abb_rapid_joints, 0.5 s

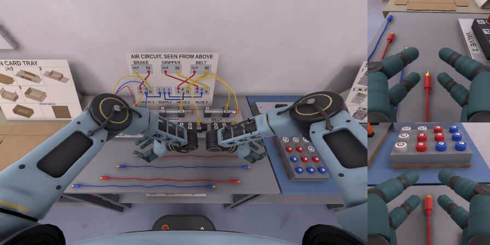R joints 83 19 -136 90 69 -111 -98, 401 -324 63, -1 -94 -35, -100 1 -1, 22, tips 19 -19 131, 19 19 131, -19 20 131, -19 -19 131. L joints 82 -8 -138 71 -92 112 82, 404 185 66, -1 94 -35, 100 1 1, 23, tips 19 20 131, 19 -20 131, -19 -19 131, -19 20 131. Torso joints 733. Base. Head 0 53. Camera 129 -1 624, 60 0 -80, 0 -100 0
T_ROB_R: MoveAbsJ [83.1,19.4,-135.6,90.3,68.5,-111.3,-97.6], vmax, fine, tool0;
T_ROB_R: g_MoveTo 22.1;
T_ROB_R: Set_thumb [18.6,-19.3,131.1];
T_ROB_R: Set_index [18.6,19.0,130.9];
T_ROB_R: Set_middle [-18.6,19.6,131.1];
T_ROB_R: Set_ring [-18.6,-19.5,131.1];
T_ROB_L: MoveAbsJ [82.0,-7.7,-138.1,71.1,-92.5,111.9,82.4], vmax, fine, tool0;
T_ROB_L: g_MoveTo 23.0;
T_ROB_L: Set_thumb [18.6,19.6,131.1];
T_ROB_L: Set_index [18.6,-19.6,131.4];
T_ROB_L: Set_middle [-18.6,-19.3,131.1];
T_ROB_L: Set_ring [-18.6,19.6,131.2];
Set_torso [732.8];
Set_base [0.0,0.0,0.0];
Set_head [0.0,53.0];

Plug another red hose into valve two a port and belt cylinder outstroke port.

T_ROB_R: MoveAbsJ [82.2,18.6,-136.0,89.4,68.0,-111.2,-97.8], vmax, fine, tool0;
T_ROB_R: g_MoveTo 21.0;
T_ROB_R: Set_thumb [18.6,-17.3,131.1];
T_ROB_R: Set_index [18.6,17.7,131.0];
T_ROB_R: Set_middle [-18.6,18.1,131.0];
T_ROB_R: Set_ring [-18.6,-17.5,131.1];
T_ROB_L: MoveAbsJ [80.9,-8.3,-138.7,70.1,-93.1,111.4,81.8], vmax, fine, tool0;
T_ROB_L: g_MoveTo 21.5;
T_ROB_L: Set_thumb [18.6,17.6,131.0];
T_ROB_L: Set_index [18.6,-17.7,131.3];
T_ROB_L: Set_middle [-18.6,-17.4,131.1];
T_ROB_L: Set_ring [-18.6,17.7,131.2];
Set_base [0.0,0.1,0.0];
Set_head [0.2,52.9];
